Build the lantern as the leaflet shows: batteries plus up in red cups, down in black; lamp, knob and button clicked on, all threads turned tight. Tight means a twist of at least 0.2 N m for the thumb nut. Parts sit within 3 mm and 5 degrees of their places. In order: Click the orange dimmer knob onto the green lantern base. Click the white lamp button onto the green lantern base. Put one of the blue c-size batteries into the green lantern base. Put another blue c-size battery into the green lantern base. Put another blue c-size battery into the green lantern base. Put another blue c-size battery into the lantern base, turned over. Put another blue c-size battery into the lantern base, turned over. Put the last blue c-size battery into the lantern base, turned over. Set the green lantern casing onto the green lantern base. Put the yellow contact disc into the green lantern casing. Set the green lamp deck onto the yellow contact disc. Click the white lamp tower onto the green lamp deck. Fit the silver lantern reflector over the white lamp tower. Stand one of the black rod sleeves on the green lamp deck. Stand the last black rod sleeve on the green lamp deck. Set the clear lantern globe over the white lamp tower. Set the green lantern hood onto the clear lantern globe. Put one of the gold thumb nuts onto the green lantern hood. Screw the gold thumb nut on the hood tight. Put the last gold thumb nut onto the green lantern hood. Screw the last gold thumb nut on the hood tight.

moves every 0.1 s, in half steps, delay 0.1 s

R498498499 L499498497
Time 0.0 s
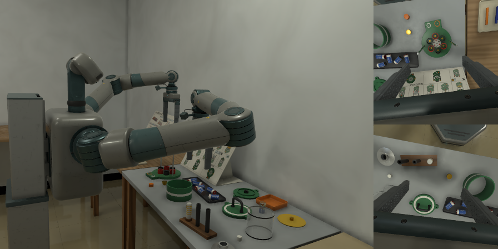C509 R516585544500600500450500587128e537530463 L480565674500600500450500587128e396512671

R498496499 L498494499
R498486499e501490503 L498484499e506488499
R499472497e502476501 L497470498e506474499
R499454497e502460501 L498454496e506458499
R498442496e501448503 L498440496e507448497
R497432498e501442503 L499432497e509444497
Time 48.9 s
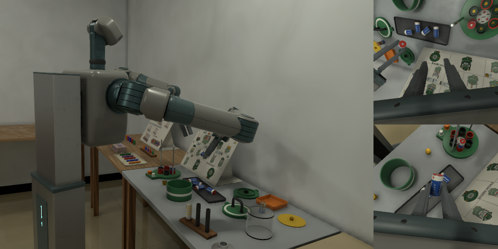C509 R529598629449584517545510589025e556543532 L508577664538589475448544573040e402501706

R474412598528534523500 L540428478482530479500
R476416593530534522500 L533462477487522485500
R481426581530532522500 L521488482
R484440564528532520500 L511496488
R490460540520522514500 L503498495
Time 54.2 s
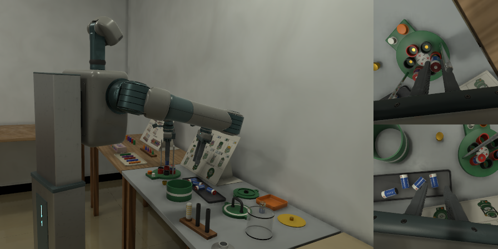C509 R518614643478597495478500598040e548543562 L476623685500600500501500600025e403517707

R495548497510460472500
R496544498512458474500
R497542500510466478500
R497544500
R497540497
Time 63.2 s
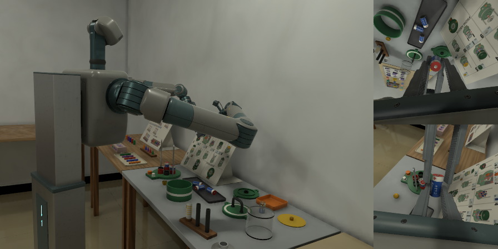C509 R522577654445562556571500570025e555548532 L522571655543579456551519584040e409514704

R497498500 L497500500500500500460
hold
hold
hold
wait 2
R497496500500500500512
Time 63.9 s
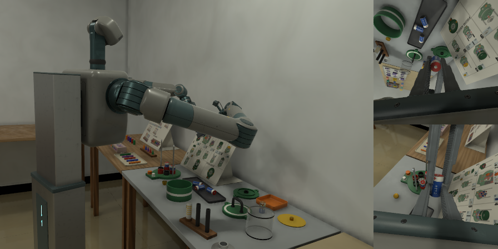C509 R522577654445562556571500570025e555548532 L521571655543579456551519584025e409514704

hold
hold
hold
R505494490 L491488502
R514484477 L484472512
R519494464495496494500 L465464520504502502500e475474508
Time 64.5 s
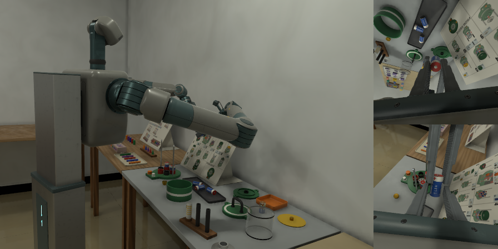C509 R523577654445562556571500570037e555548532 L521571655543579456551519584025e409514704

R513520460485490483500 L439470524508504506500
R503556458476486473500 L412488524513508512500
R496580459471482467500 L386506525517510517500
R493592458470482465500e502480533 L375522524521512518500e441472517
R494594457470482465500 L369534524524514521500e438474514
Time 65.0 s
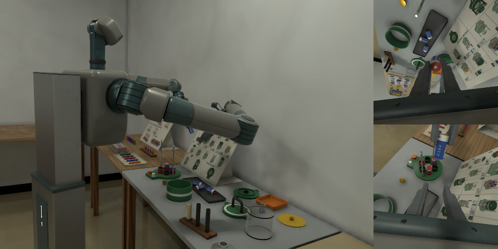C509 R525585646451576543565499576037e556544531 L506568660537584461553515583025e400508707

R496594456471482464497 L374550520526514520500e448482511
R497594457473482463500 L384568519524514521500e460496509
R497594457474482461500 L398586517526514520500e474508507
R497594457474480461500 L415602516526516520500e497518503
R498590459476480460500 L430614514526516520500e516526500
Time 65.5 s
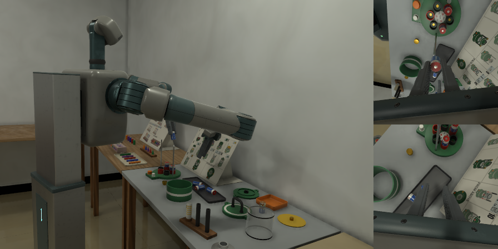C509 R524605637468592521555499584034e555542537 L482581665521594474560509580025e389505710

R500590457476482460500 L441620512524516519500e527532498
R500584460478482460500 L450622512526514517500e536538495
R502576466478482460500 L451622511526516517500e542544493
R500566476482486468500 L461616510526516514500e547542490
R501556486490492480500 L473606508523514514500
